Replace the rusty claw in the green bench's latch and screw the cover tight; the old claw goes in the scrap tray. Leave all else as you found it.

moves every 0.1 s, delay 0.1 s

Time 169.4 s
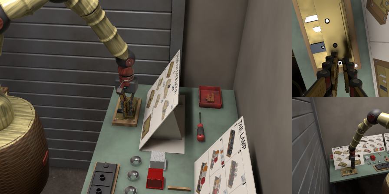C537 R477753563500600500593500464008e424598533

R499498499501557500508
R499498499501557499500
R499498499500552499500
R499497499500533500500
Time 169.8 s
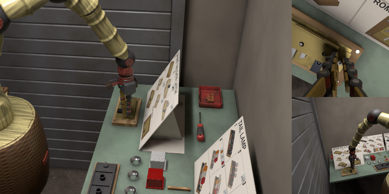C537 R477753563500600500527500404008e424598533

R500497499500509500500
R500497499500479500500
R499498499500456500500
R499498500500446500500
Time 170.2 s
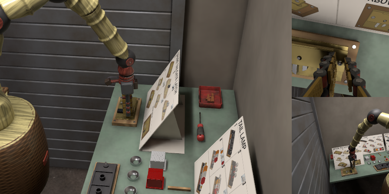C537 R477753563500600499530499404016e424598533

R499498500500444500500
R499498499500444500500
R499498499500444500500
R499499499500443500500
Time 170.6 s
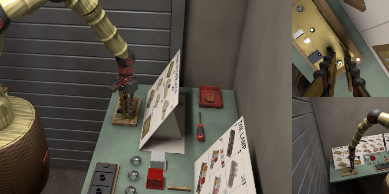C537 R477753563500600500585500447016e424598533

R499499500500443500500
R499499500500444500500
R499498500500444500500
R498499499500444500500
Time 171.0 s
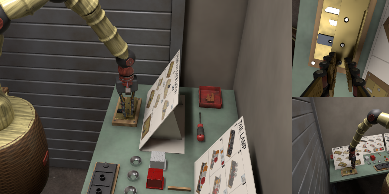C537 R478753563500600500596500527016e424598533

R498499499500444500500
R498499499500444500500
R499498500500444500491
R499498500500444500500
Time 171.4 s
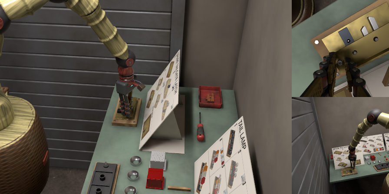C537 R477753563500600500545500589016e424598533

R499498499500447499500
R498498499500466499500
R498498499500491500500
R499498499500521500500
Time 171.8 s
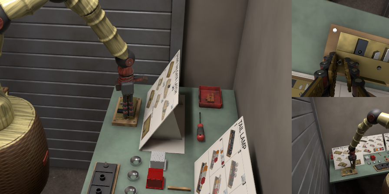C537 R477753563500600500477500597012e424598533

R500498499500544500500
R500498499500555500500
R500498499500557500500
R500498499501556499500
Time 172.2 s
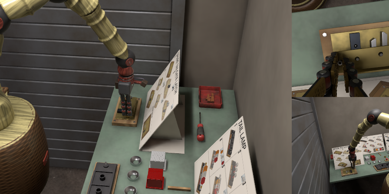C537 R477753563500600499528501596008e424598534

R500498499501556499500
R500498499500556500500
R500498499500556500500
R500498499500556500500
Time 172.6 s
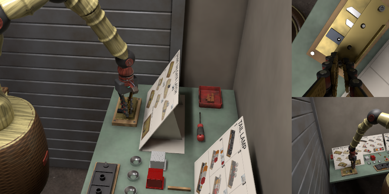C537 R477753563500600500594500535008e424598533

R500498499500557499500
R499498499500557499500
R499499499501556499500
R499499499501556500500
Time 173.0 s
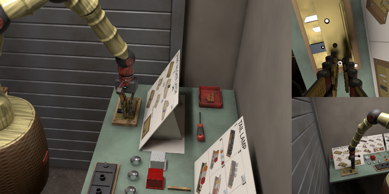C537 R477753563500600499593500464008e424598533

R499499499501556500508
R499499499500556500500
R499498499500552500500
R499498499500533500500
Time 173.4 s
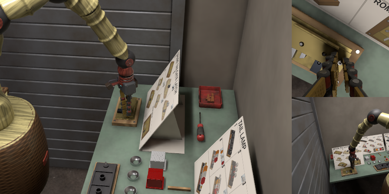C537 R477753563500600500537500407008e424598533

R499497499500513499500
hold
R498497499
hold
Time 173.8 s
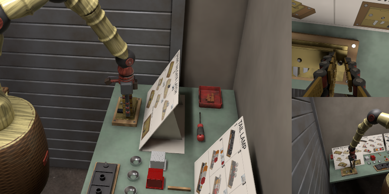C537 R477753563500600499507499400016e423598533

hold
R500498499500477500500
R500497499500454501500
R500497500500444501500
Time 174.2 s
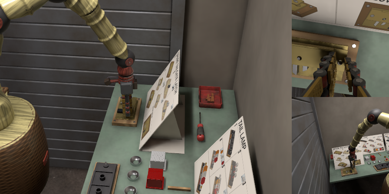C537 R477753563500600499520499402016e423598533

R500498500500444500500
R499499499500444500500
R499498499500444500500
R499498500500444500500
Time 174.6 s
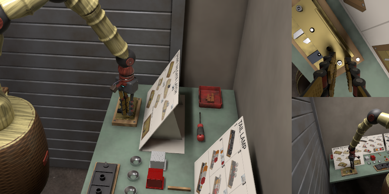C537 R477753563500600499590500457016e424598533

R499499500500444500500
R499499500500443500500
R499499499500443500500
R499499499500444500500
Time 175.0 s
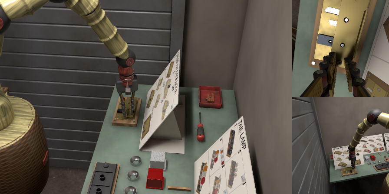C537 R478753563500600500593500537016e424598533

R498499499500444500500
R498498500500444500500
R498498500500444500491
R499498499500444500500
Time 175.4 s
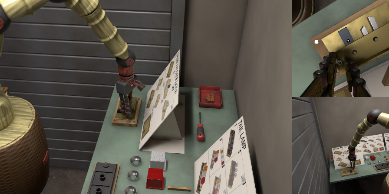C537 R477753563500600500545500589016e424598533

R499499499500447500500
R499499499500467500500
R499498499500491500500
R499498500501521500500
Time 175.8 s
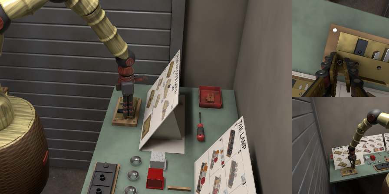C537 R477753563500600499477501597009e424598534

R500498500501544499500
R500498500500555499500
R500498500500557500500
R500498499500557500500
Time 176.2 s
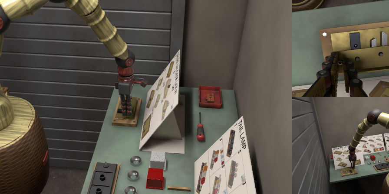C537 R477753563500600500527500596009e424598534

R500498499501557500500
R500498499501557499500
R500498499500556499500
R500498499500556500500
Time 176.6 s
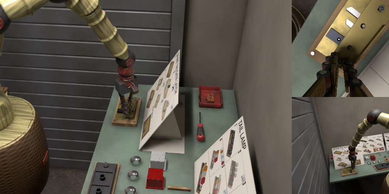C537 R477753563500600500594500535008e424598533

R500498499500556500500
R500498499501556500500
R500498499501556499500
R500498499500557499500
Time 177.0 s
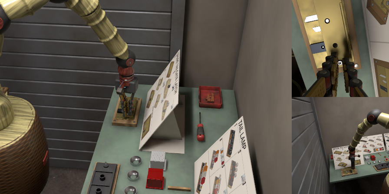C537 R477753563500600500589500455008e424598533

R500498499500557500508
R499498499501556500500
R499498499501552499500
R500497499500533499500
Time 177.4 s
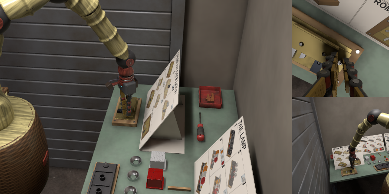C537 R477753563500600500528500404008e424598533

R500496500500509500500
R499496500500479500500
R499498499500456500500
R499498499500446500500
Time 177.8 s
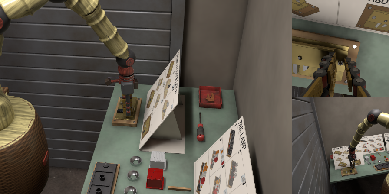C537 R478753563500600500521500402016e424598533

R499498499500444500500
R499498499500444500500
R499499499500444500500
R499499500500444500500
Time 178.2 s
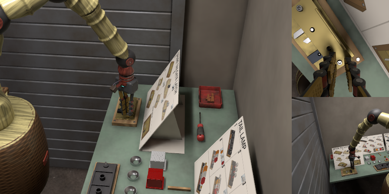C537 R477753563500600500585500448016e424598533

R499499500500444500500
R499498500500443500500
R499499499500443500500
R499499499500444500500
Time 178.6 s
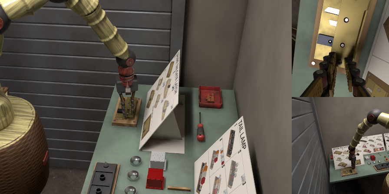C537 R478753563500600500593500537016e424598533

R498499499500444500500
R498498500500444499500
R498499500500444499491
R499499499500444500500
